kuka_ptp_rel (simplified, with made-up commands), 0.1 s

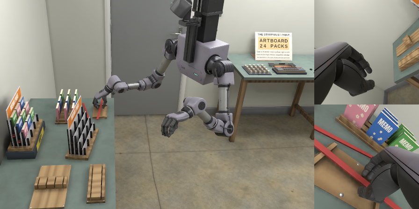R joints 2 24 99 4 -69 35, 488 -449 26, 0 0 -100, 87 -49 0, 26, tips 15 27 124, 22 67 125, 5 68 125, -13 67 122, -33 69 110. L joints 9 25 131 11 -69 0, 539 355 294, 55 22 -80, -83 24 -50, 14, tips 15 -32 124, 22 -62 125, 5 -61 125, -12 -62 122, -31 -63 110. Torso joints 463. Base. Camera 1383 1313 1189, -54 -68 -50, -80 60 6

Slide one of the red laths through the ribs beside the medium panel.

R: PTP_REL {A1 -0.08, A2 -0.01, A3 0.02, A4 -0.02, A5 0.05, A6 0.03}
R: GRIP(25.8)
L: PTP_REL {A1 -0.03, A2 0.06, A3 0.02, A4 0.02, A5 0.01, A6 0.04}
L: GRIP(14.6)
